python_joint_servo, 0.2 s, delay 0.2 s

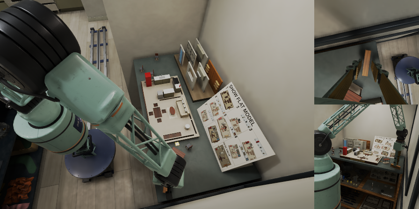R joints 42 45 103 0 32 72, 603 -523 63, 0 0 -100, -91 41 0, 40. Torso joints 176. Base. Camera 540 -605 949, 14 52 -84, 96 -28 -1
arm.servo_j([0.740, 0.778, 1.802, 0.002, 0.562, 1.256])
arm.gripper.move(0.040)
torso.move(0.176)
base.move(0.000, 0.000, 0.000)

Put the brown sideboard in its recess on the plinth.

arm.servo_j([0.738, 0.808, 1.808, 0.002, 0.523, 1.258])
